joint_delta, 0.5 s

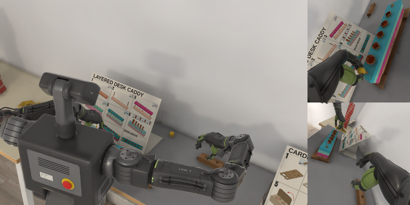R joints 90 85 -99 85 149 -63 -79, 438 -399 174, 12 33 -94, 46 81 35, 50, tips 15 14 125, 24 80 126, 7 79 126, -10 40 66, -21 39 59. L joints 47 49 -52 129 50 -73 17, 420 120 123, 14 7 -99, -67 74 -5, 15, tips 15 -30 124, 24 -60 126, 6 -60 125, -10 -43 56, -22 -42 50. Torso joints 461. Base. Camera -853 -616 1300, 78 28 -57, 36 -93 4

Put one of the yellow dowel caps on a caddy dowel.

R500500500500500500500501t501499500i500501500m500501500r500500499l500500500 L474513503490498540490485t503478492i498512495m499511495r500500500l500500500 B500500500
